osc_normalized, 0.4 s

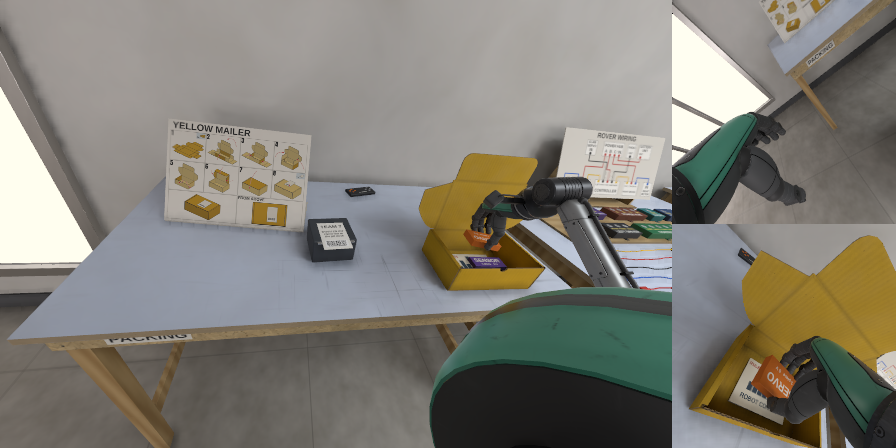R 278 -708 919, -3 -13 -99, 80 -60 5, 43, tips 17 16 124, 22 74 126, 4 74 126, -12 70 121, -27 68 109. L 287 476 914, 7 -4 -100, -86 50 -8, 83, tips 14 2 124, 21 -96 125, 4 -96 125, -12 -96 121, -28 -97 106. Base. Head -40 26. Camera 154 -59 1258, 59 -58 -56, -63 -77 12

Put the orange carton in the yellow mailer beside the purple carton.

[0.127, -0.086, -0.210, 0.000, 0.000, 0.000, 0.43, -0.008, -0.006, 0.000, 0.000, 0.000, 0.000, 0.000, 0.000, 0.000, 0.000, 0.000, 0.000, 0.000, 0.000, 0.000, 0.000, 0.000, 0.000, 0.000, 0.000, 0.000, -0.74, 0.000, 0.000, 0.000, 0.000, 0.000, 0.000, 0.000, 0.000, 0.000, 0.000, 0.000, 0.000, 0.000, 0.000, 0.000, 0.000, 0.000, 0.000, 0.000, 0.000]
